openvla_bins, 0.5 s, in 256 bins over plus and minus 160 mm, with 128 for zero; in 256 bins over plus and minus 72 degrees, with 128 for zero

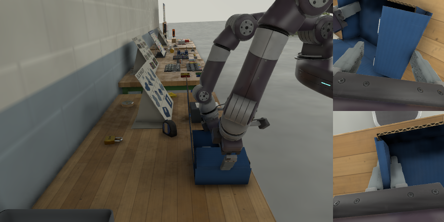R 223 129 1046, 40 86 30, -3 34 -94, 13. L 172 120 789, 1 56 83, 2 83 -56, 94. Base. Camera 505, -4 -94 -34

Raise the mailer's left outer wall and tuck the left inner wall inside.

128 128 128 128 128 128 10 127 154 106 117 130 128 255 128 128 128
